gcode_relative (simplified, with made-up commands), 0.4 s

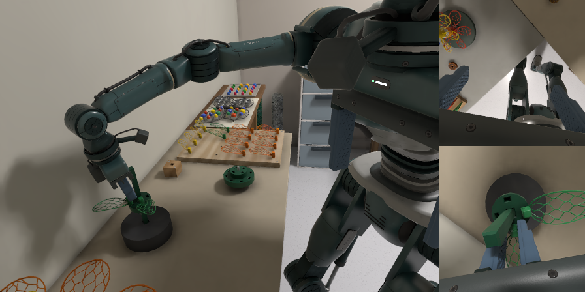R 589 -187 130, -17 -16 -97, -29 95 -10, 16. L 312 236 345, 0 0 -100, -1 -100 0, 110. Base. Camera 512 404 518, -23 -86 -46, -95 30 -9

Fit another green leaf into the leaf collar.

T1 G91 G1 X6.9 Y-3.1 Z68.0 A0.0 B0.0 C-2.3 S47.4
